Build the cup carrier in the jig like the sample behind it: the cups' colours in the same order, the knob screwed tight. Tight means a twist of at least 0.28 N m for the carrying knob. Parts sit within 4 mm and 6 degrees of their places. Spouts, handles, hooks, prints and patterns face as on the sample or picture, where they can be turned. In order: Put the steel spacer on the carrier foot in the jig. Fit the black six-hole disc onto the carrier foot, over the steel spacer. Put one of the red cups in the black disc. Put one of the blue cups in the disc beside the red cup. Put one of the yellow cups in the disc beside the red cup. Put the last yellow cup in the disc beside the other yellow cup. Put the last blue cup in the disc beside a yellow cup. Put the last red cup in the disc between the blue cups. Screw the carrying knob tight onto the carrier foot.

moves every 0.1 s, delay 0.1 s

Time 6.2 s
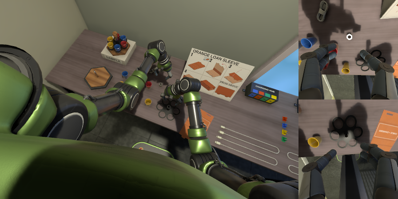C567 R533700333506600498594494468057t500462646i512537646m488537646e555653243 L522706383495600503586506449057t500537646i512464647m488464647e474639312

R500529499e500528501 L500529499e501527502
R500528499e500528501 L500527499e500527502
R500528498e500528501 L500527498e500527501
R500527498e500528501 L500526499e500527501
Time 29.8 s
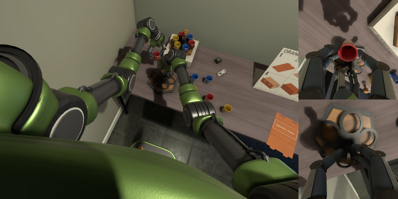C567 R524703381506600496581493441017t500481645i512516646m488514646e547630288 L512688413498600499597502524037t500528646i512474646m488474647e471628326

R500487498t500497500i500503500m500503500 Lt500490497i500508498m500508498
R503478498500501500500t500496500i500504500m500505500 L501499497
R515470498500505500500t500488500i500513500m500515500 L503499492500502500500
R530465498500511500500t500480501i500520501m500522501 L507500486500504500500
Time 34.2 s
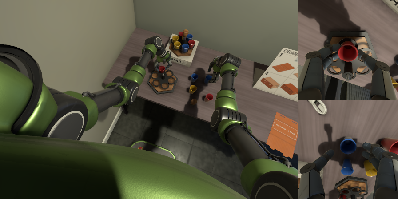C567 R603703380500600498499498400068t500457645i512542646m488541646e574633282 L522705396498600498600502504036t500527646i512474646m488474647e473635317

hold
R500505499t500504500i500496500m500496500 L499499499500499500500t500493498i500506498m500506499
R501511499t500505500i500495500m500495500 L500498499500498500500t500497500i500502500m500502500
R501516499t500505500i500495500m500495500 L500497499t500501500i500499500m500499500
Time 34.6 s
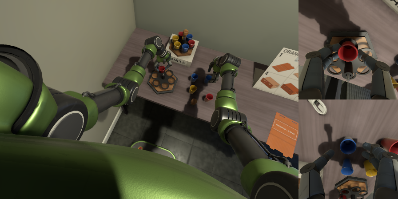C567 R603703380500600498499498400067t500457645i512542646m488541646e575633282 L522705396498600498600502504037t500528646i512474646m488474647e473635317

R501516499500500500500t500505500i500495500m500495500 L500496499t500502500i500498500m500498500
R500513499t500505500i500495500m500495500 L500493498t500503500i500497500m500497500
R500509499t500505500i500495500m500495500 L499490498t500504500i500496500m500496500
Rt500505500i500495500m500495500 L498485498t500511500i500489500m500489500
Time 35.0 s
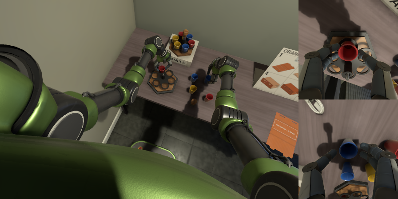C567 R603708380500600497499497400054t500464646i512536647m488535646e575632284 L522704396498600498600502506042t500530646i512472647m488471647e473635316

R499502498t500505500i500495500m500495500 L496481498t500512500i500487500m500487500
Rt500505500i500495500m500495500 L490478495500503500500
Rt500505500i500495500m500495500 L483477493500506500500
Rt500505500i500495500m500495500 L475479489500509500500
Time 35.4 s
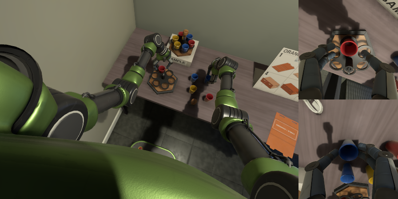C567 R603710380500600497499497400043t500470646i512530647m488529646e575632284 L521699396498600498600502505065t500541646i512460647m488460647e472636315

Rt500501500i500495500m500495500 L469482487501511500500
Rt500502500i500499500m500499500 L465486485501512500500
R499498499t500506498i500497499m500497499 L465491485501511500500
R499491499t500511497i500495498m500495498 L469498487500510500500
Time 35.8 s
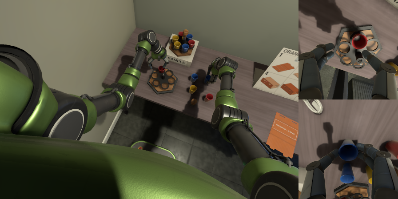C567 R603710380500600497499497400039t500471646i512527647m488527647e575632284 L512693392498600500600502494068t500543646i512458647m488458647e468640311

R498482499500499500500t500511497i500493498m500493498 L475504489500508500500
R491469500500498500500i500492498m500492498 L484508493500506500500
R482458502500496500500 L491510495
R468455504500494500500 L496507498
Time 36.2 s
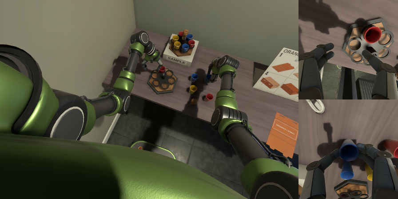C567 R602706380500600497500497400037t500473645i512527646m488527646e575633283 L504694389498600500599502485068t500543646i512458647m488458647e464642308

R454457506500493500500
R444465507499491500500 L499501499
R437472509499490500500
R433480509499490500500
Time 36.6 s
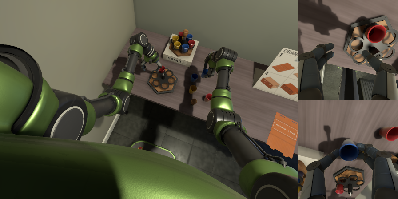C567 R592694382500600498506498400036t500473645i512527646m488527646e569635282 L503696389498600500599502483068t500543646i512458647m488458647e464642308

R431486509500490501500
R430490510500490501500
R430494509500489501500
R430498510500489500500
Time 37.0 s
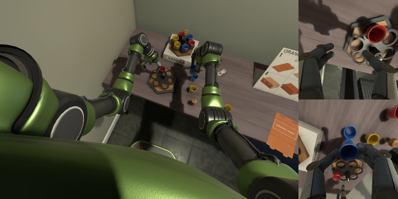C567 R569687385501600497518497402036t500473645i512527646m488527646e562634283 L503696389498600500599502483068t500543646i512458647m488458647e464642308

R431502509500490500500
R435509509501490500500
R442516508501491501500
R458522505
